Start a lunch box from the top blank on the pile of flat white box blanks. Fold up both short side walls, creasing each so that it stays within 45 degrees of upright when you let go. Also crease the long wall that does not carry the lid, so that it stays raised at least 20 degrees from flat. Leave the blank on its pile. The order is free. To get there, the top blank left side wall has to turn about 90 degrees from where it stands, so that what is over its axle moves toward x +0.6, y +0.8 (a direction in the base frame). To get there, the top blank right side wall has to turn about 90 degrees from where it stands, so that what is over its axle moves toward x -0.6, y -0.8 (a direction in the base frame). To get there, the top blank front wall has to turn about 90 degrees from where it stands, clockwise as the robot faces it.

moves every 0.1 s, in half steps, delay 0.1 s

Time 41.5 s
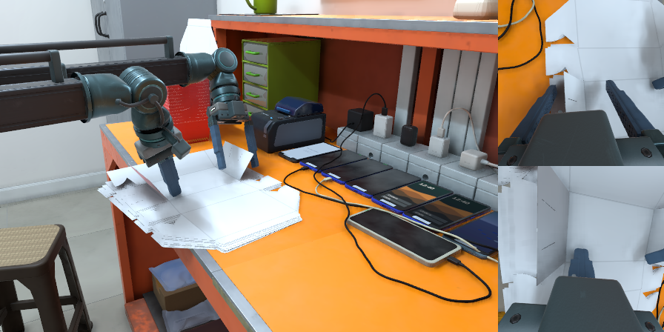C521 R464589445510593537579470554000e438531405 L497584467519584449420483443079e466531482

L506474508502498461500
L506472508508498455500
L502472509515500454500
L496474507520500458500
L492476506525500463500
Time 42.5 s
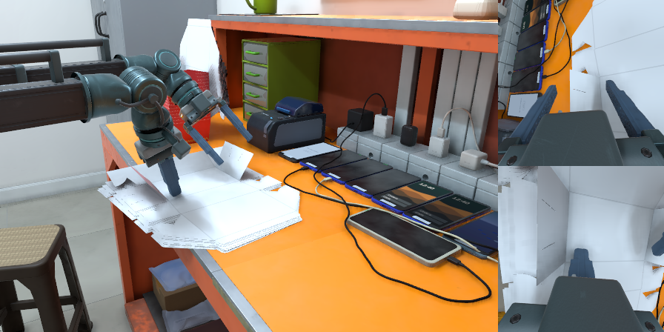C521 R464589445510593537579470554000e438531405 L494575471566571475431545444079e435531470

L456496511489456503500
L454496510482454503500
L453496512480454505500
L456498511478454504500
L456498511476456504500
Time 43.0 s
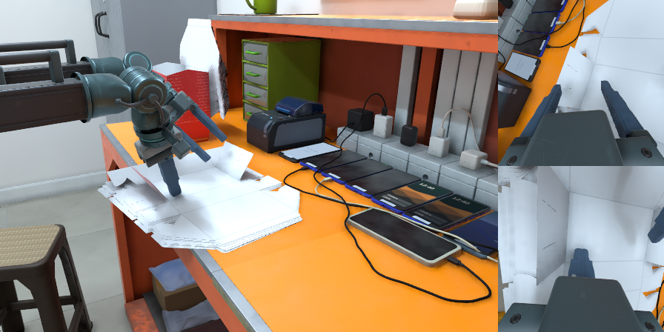C521 R464589445510593537579470554000e438531405 L482575474570571493457535416057e421531461

L456498509475456501500
L458498509475456501500
L459498507473458501500
L458498509473458499500
L458498509473458499500
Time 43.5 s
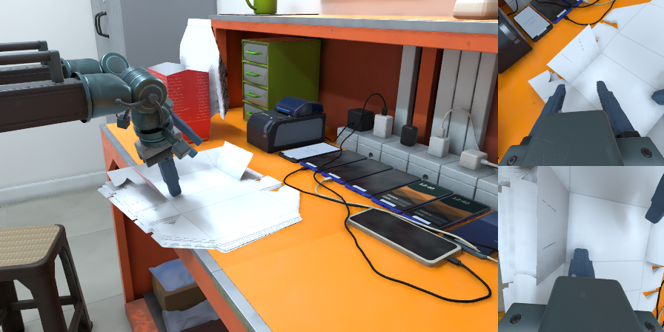C521 R464589445510593537579470554000e438531405 L471576477570571505495512401050e411531456

L459500507473458499500
L457500507471458498500
L457500507471458498500
L457500507472458496500
L457502505474458497500
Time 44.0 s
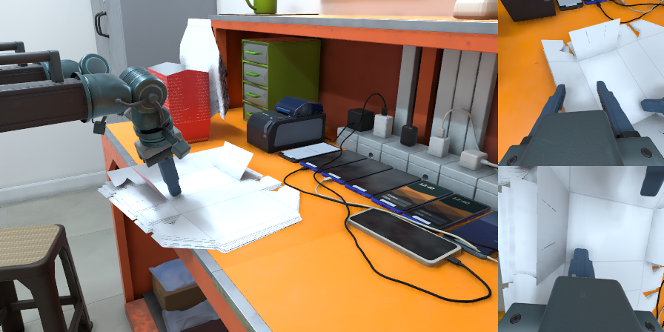C521 R464589445510593537579470554000e438531405 L460576479568573513533487406050e401531452

L456506502473460501500
L460520493468474510500
L467530485468492518500
L480530484473504522500
L490524485480508521500
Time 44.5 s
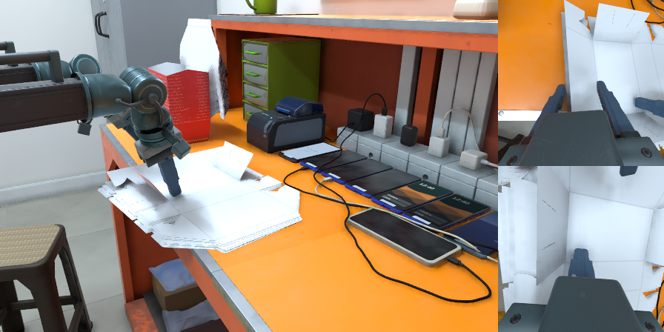C521 R464589445510593537579470554000e438531405 L451582478559581508554468423050e397531452

L496514491488506513500
hold
hold
L499496498500500500500
hold
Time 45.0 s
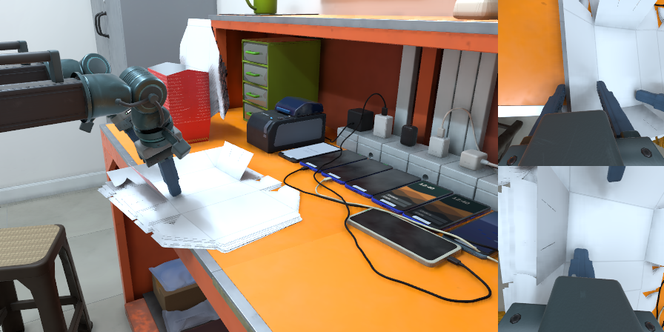C521 R464589445510593537579470554000e438531405 L450584476552585500555466423050e400531457

L504494493501500498500
L508492486503498497500
L511486484507496491500
L511480484510494486500
L512478480514494487500
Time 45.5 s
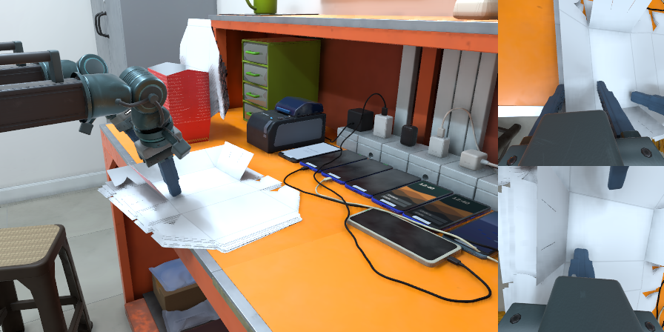C521 R464589445510593537579470554000e438531405 L452583474556583503555466423050e400531453

L515482475515494490500
L519484470514496494500
L519488470514496495500
L518488472513498497500
L517490476513498499500
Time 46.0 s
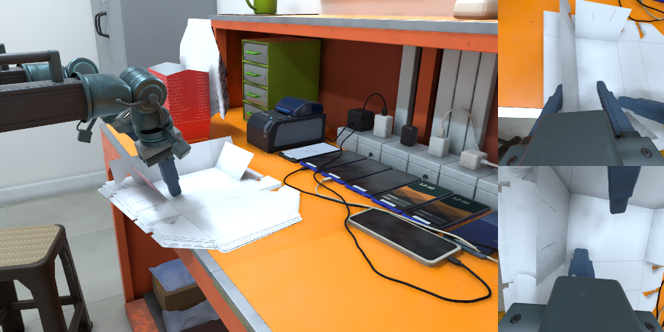C521 R464589445510593537579470554000e438531405 L456580467560578516556473422050e399531440

L514490479509498498500
L508492486
L499496496
L494498507
L487500517494502500500
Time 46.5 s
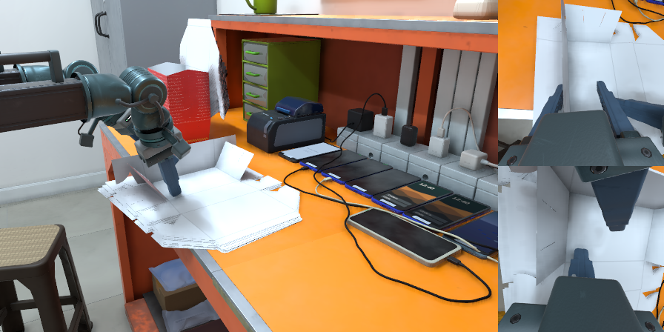C521 R464589445510593537579470554000e438531405 L458579464561577521557476421050e401531434

L483502522489502501500
L481502524487502501500
L482502522489502501500
L484502519491502502500
L487502515491502502500
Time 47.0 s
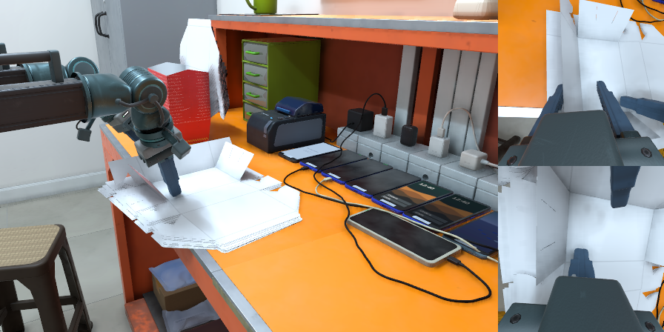C521 R464589445510593537579470554000e438531405 L454580470561579512555469423050e398531444

L490504512491504504500
L491504510491504504500
L493504509493502504500
L494504507496502507500
L491506510496502507500
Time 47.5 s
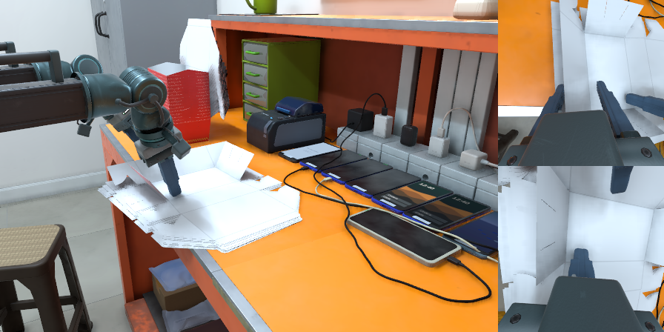C521 R464589445510593537579470554000e438531405 L452582473558581505555466424050e398531450

L488506513496504507500
L491502510496502505500
L497500503
hold
hold
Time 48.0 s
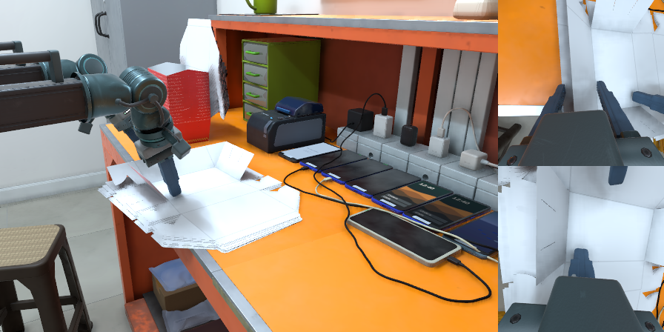C521 R464589445510593537579470554000e438531405 L451583475555584502555466424050e399531454

hold
R500488500e501492502 L498488499e499492502
R500476500e501478502 L498474499e499478502
R498458499e502464501 L499458498e499464502
R496446499e501456498 L499446498e498456501
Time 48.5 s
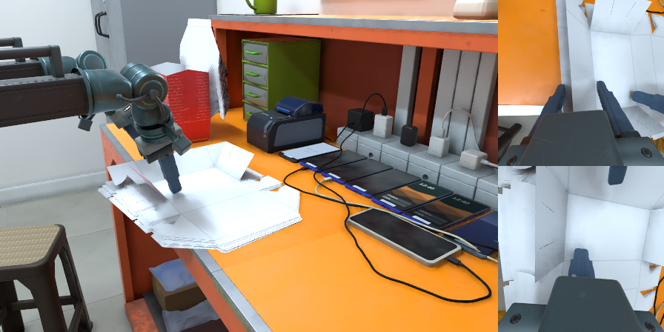C521 R464585445510593536579470554000e439527405 L451580475555584502555466424050e399527454

R499434498e500452494 L499434498e493452502
R499436498e500454494 L498436499e493454502
R499440498e501454498 L498440499e497454503
R498440501e501454502 L498442499e499454502
R498442499e501456502 L499444498e499456502
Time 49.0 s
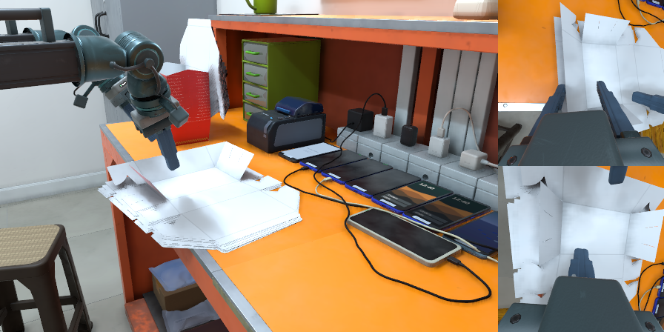C521 R464573444510592538578469554000e438516404 L451567475556583502554465424050e398516454

R498440499e501454502 L499442498e501454502
R498440499e502454501 L499442498e499454502
R498444499e501456502 L498446499e501456502
R498454499e504456509 L498456499e507456504
R498472499e504474507 L498472499e507474504
